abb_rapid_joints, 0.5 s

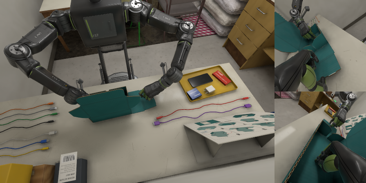R joints 98 30 -122 86 -41 38 116, 480 -57 14, -1 1 -100, -1 100 1, 0, tips 14 49 120, 23 42 123, 5 36 120, -10 41 61, -22 40 55. L joints 71 57 -83 90 121 -57 -68, 468 210 20, 1 -13 -99, -9 99 -13, 32, tips 16 -13 108, 16 -78 108, 6 -44 74, -10 -40 66, -21 -40 60. Torso joints 353. Base. Camera 870 105 755, -52 5 -85, 17 98 -5
T_ROB_R: MoveAbsJ [97.7,29.7,-121.9,86.0,-41.4,38.3,115.9], vmax, fine, tool0;
T_ROB_R: g_MoveTo 0.0;
T_ROB_R: Set_thumb [14.3,49.3,119.7];
T_ROB_R: Set_index [23.3,41.9,122.6];
T_ROB_R: Set_middle [5.4,36.4,120.2];
T_ROB_R: Set_ring [-10.3,41.5,60.5];
T_ROB_R: Set_little [-21.6,39.7,54.8];
T_ROB_L: MoveAbsJ [71.1,57.4,-83.5,89.7,121.0,-57.3,-67.9], vmax, fine, tool0;
T_ROB_L: g_MoveTo 32.3;
T_ROB_L: Set_thumb [16.0,-13.3,108.4];
T_ROB_L: Set_index [15.9,-77.5,107.8];
T_ROB_L: Set_middle [6.3,-43.6,74.3];
T_ROB_L: Set_ring [-10.1,-40.2,66.1];
T_ROB_L: Set_little [-21.2,-39.6,59.6];
Set_torso [352.9];
Set_base [0.0,0.0,0.0];

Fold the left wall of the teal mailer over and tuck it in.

T_ROB_R: MoveAbsJ [96.2,29.2,-122.3,85.6,-41.8,37.5,115.4], vmax, fine, tool0;
T_ROB_R: Set_thumb [8.3,45.8,120.2];
T_ROB_R: Set_index [30.4,50.8,125.5];
T_ROB_R: Set_middle [-0.9,49.3,127.8];
T_ROB_R: Set_ring [-10.0,41.1,61.0];
T_ROB_R: Set_little [-21.2,39.7,54.6];
T_ROB_L: MoveAbsJ [75.8,55.0,-83.3,93.4,119.4,-57.6,-59.5], vmax, fine, tool0;
T_ROB_L: g_MoveTo 23.3;
T_ROB_L: Set_thumb [14.9,-21.6,103.3];
T_ROB_L: Set_index [16.0,-77.1,107.9];
T_ROB_L: Set_middle [6.3,-43.7,74.3];
T_ROB_L: Set_ring [-10.2,-40.3,65.5];
T_ROB_L: Set_little [-21.8,-39.7,59.2];
Set_base [0.0,0.1,0.0];
